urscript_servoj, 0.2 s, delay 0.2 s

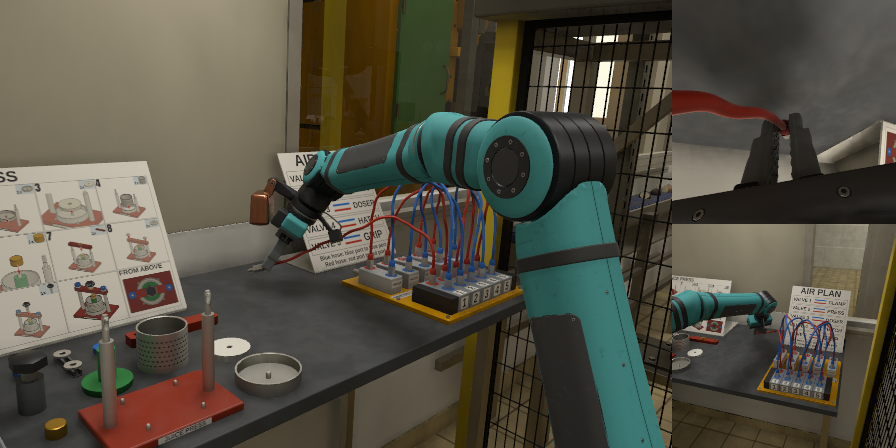R joints 24 18 85 31 63 -71, 866 -245 58, 42 31 -85, -59 81 0, 11. Base. Camera 70 540 402, 60 -76 -22, -78 -63 4
servoj([0.4169, 0.3209, 1.4908, 0.5412, 1.0946, -1.2443])
rq_move(229)
set_base([0.000, 0.000, 0.0000])

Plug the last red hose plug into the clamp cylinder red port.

servoj([0.4409, 0.3368, 1.2833, 0.2666, 1.3840, -1.0930])
rq_move(255)
set_base([0.000, 0.000, 0.0001])
